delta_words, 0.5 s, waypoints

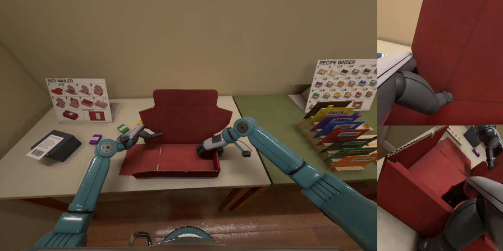R 96 550 310, -2 100 0, -100 -2 5, 58, tips 15 9 124, 21 82 125, 4 82 125. L -133 482 386, 88 45 13, 12 6 -99, 0, tips 20 -42 122, 21 -53 126, 4 -53 125. Base. Head 0 48. Camera 566, 0 74 67, 100 0 0

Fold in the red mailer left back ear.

R right 1 down 10 tipright 1 open 5t500501500i499505501m500505501 L right 3 down 1 tipnear 2 tipleft 1t500502500i499497501m500497500 B500500500 E499500
